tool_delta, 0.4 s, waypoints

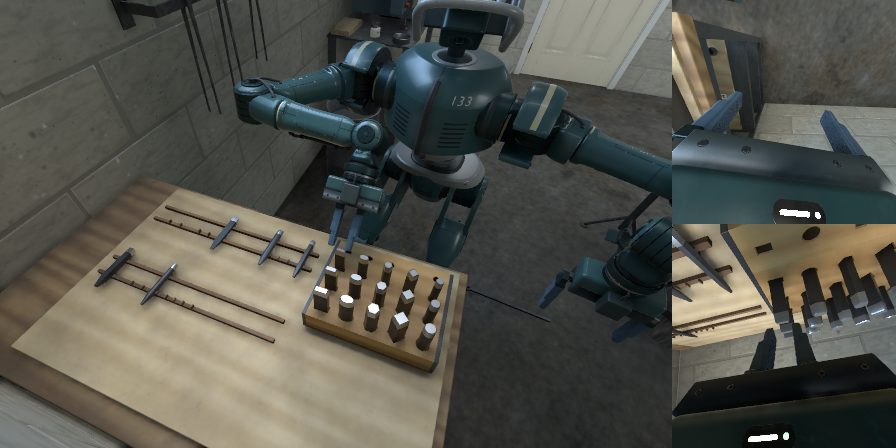R 17 513 419, -26 71 -66, 93 0 -37, 24. L 447 550 279, 0 100 0, 85 0 -53, 110. Base. Camera 664, 1 74 67, 100 -1 0

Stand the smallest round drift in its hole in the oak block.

R474452496500501551500 L500500500 B500500500
